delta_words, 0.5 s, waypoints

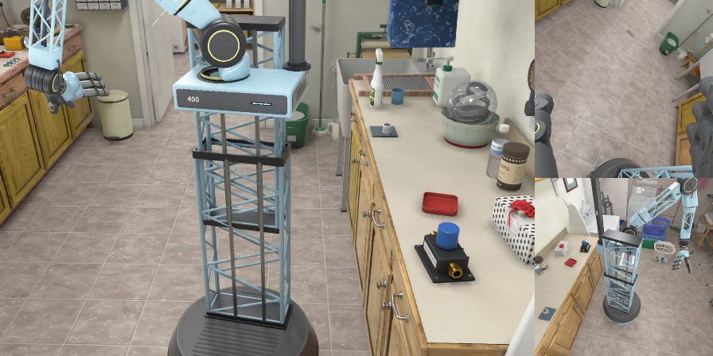R -658 625 1782, 0 51 86, 89 -39 24, 152, tips 0 -92 176, 30 90 178, 0 90 178, -30 90 178. Base. Camera 962, -1 47 88, 100 2 0

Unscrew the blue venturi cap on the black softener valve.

R away 1 tipaway 0 B531500502
